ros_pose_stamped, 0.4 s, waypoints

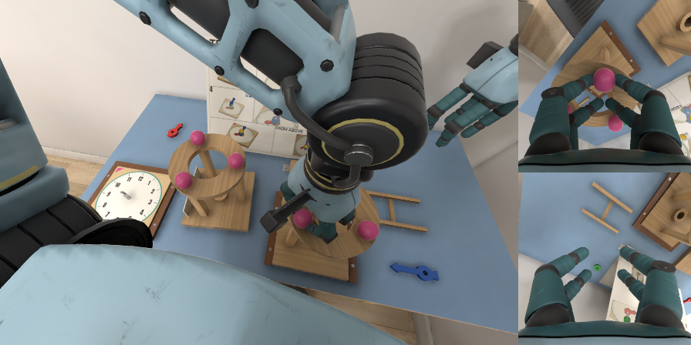R 483 -202 250, 0 0 -100, -66 75 0, 40, tips 18 -29 131, 19 28 131, -19 27 130, -19 -28 131. L 260 -12 204, 7 -5 -100, 54 84 0, 22, tips 19 19 131, 19 -20 131, -19 -9 127, -19 9 127. Head 21 58. Camera 117 24 517, 49 19 -85, 36 -93 0
right_pose: {position: {x: 0.4825, y: -0.2018, z: 0.2500}, orientation: {x: -0.353, y: 0.936, z: -0.001, w: 0.002}}
right_gripper: {position: 0.0404}
right_thumb: {thumb_x: 0.0185, thumb_y: -0.0286, thumb_z: 0.1306}
right_index: {index_x: 0.0186, index_y: 0.0281, index_z: 0.1309}
right_middle: {middle_x: -0.0186, middle_y: 0.0271, middle_z: 0.1303}
right_ring: {ring_x: -0.0186, ring_y: -0.0277, ring_z: 0.1307}
left_pose: {position: {x: 0.2597, y: -0.0122, z: 0.2041}, orientation: {x: 0.281, y: 0.959, z: -0.013, w: 0.038}}
left_gripper: {position: 0.0224}
left_thumb: {thumb_x: 0.0190, thumb_y: 0.0186, thumb_z: 0.1307}
left_index: {index_x: 0.0186, index_y: -0.0200, index_z: 0.1314}
left_middle: {middle_x: -0.0186, middle_y: -0.0087, middle_z: 0.1273}
left_ring: {ring_x: -0.0186, ring_y: 0.0086, ring_z: 0.1274}
head: {pan: 0.372, tilt: 1.014}

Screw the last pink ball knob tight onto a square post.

right_pose: {position: {x: 0.4827, y: -0.2021, z: 0.2499}, orientation: {x: -0.353, y: 0.936, z: -0.001, w: 0.002}}
right_thumb: {thumb_x: 0.0185, thumb_y: -0.0284, thumb_z: 0.1306}
right_index: {index_x: 0.0186, index_y: 0.0278, index_z: 0.1309}
right_middle: {middle_x: -0.0186, middle_y: 0.0274, middle_z: 0.1304}
right_ring: {ring_x: -0.0186, ring_y: -0.0280, ring_z: 0.1308}
left_pose: {position: {x: 0.2468, y: -0.0203, z: 0.2030}, orientation: {x: 0.666, y: 0.744, z: -0.028, w: 0.034}}
left_gripper: {position: 0.0066}
left_thumb: {thumb_x: 0.0181, thumb_y: -0.0077, thumb_z: 0.1182}
left_index: {index_x: 0.0186, index_y: 0.0195, index_z: 0.1082}
left_middle: {middle_x: -0.0186, middle_y: 0.0167, middle_z: 0.1115}
left_ring: {ring_x: -0.0186, ring_y: -0.0168, ring_z: 0.1116}
